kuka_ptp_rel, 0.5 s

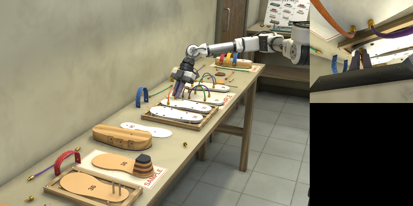R joints 62 84 -98 92 -69 60 123, 792 -28 53, 14 54 -83, -98 21 -2, 11. Torso joints 669. Base. Camera 149 1473 659, 42 -83 -37, -89 -45 0

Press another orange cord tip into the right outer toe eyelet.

PTP_REL {A1 -0.06, A2 -0.40, A3 -0.40, A4 -0.23, A5 -0.26, A6 -0.34, A7 -0.29}
GRIP(0.0)
